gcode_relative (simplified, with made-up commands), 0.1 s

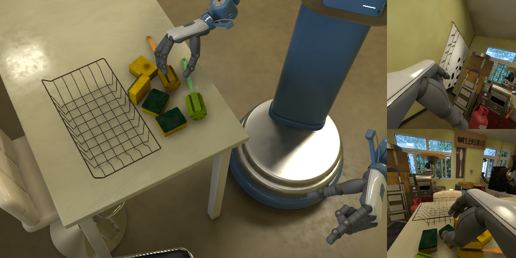R 330 -508 176, 68 -3 -73, 30 -90 33, 55, tips 22 27 177, 30 103 178, 6 104 178, -18 104 173, -39 108 155. L 774 47 321, 52 -77 -37, -84 -37 -40, 97, tips 21 16 175, 22 -143 178, 9 -62 106, -14 -57 94, -30 -56 85. Camera 1285 -178 1519, -48 -13 -87, -28 96 1

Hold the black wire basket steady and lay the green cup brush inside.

T1 G91 G1 X-6.0 Y9.5 Z-6.0 A-2.0 B2.1 C-0.6 S45.5
T1 M100 (thumb) 0.0 8.6 -1.0
T1 M100 (index) 0.0 -5.2 -1.0
T1 M100 (middle) 0.0 -2.5 0.0
T2 G91 G1 X-0.1 Y0.7 Z0.0 A0.0 B0.0 C0.0 S97.3
